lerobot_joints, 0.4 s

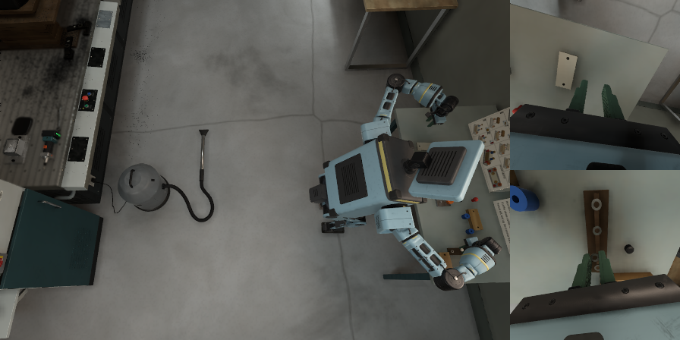R joints 130 63 -104 99 93 -83 24, 514 -389 50, 0 0 -100, 18 -98 0, 14. L joints 141 71 -95 114 -78 100 44, 442 368 168, 0 0 -100, 1 100 0, 27. Torso joints 360. Base. Camera -640 -496 1793, -1 35 -94, 100 -4 -2
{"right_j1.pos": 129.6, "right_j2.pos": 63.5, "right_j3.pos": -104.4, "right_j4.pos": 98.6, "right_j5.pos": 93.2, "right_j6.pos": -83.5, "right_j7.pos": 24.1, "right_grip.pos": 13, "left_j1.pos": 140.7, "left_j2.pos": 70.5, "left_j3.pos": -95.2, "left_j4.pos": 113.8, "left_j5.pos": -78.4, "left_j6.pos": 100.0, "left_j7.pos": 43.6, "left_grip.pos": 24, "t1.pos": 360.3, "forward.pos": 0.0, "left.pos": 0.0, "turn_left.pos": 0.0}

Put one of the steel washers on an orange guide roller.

{"right_j1.pos": 132.2, "right_j2.pos": 54.4, "right_j3.pos": -104.6, "right_j4.pos": 102.6, "right_j5.pos": 95.7, "right_j6.pos": -83.8, "right_j7.pos": 44.2, "right_grip.pos": 0, "left_j1.pos": 140.8, "left_j2.pos": 70.5, "left_j3.pos": -95.2, "left_j4.pos": 113.8, "left_j5.pos": -78.4, "left_j6.pos": 100.1, "left_j7.pos": 43.7, "left_grip.pos": 24, "t1.pos": 359.9, "forward.pos": 0.2, "left.pos": -0.1, "turn_left.pos": 0.0}
